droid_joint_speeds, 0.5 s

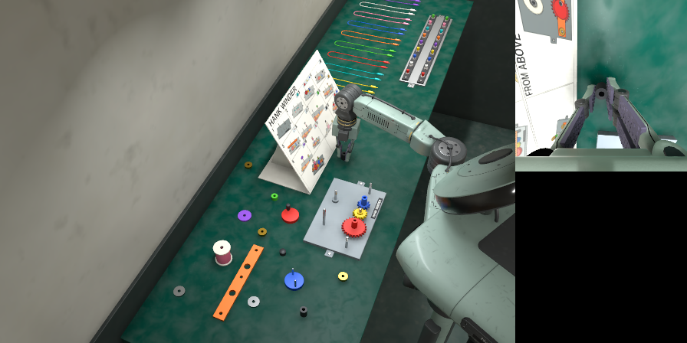R joints 61 95 -89 72 95 -92 -112, 790 -262 27, 0 0 -100, -84 -54 0, 17. Torso joints 603. Base. Camera -140 713 1361, 57 -38 -73, -60 -80 -6

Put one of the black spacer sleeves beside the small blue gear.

[0.04, 0.08, 0.00, 0.06, 0.08, -0.02, 0.02, 1.00, -0.002, 0.000, 0.000, 0.000]
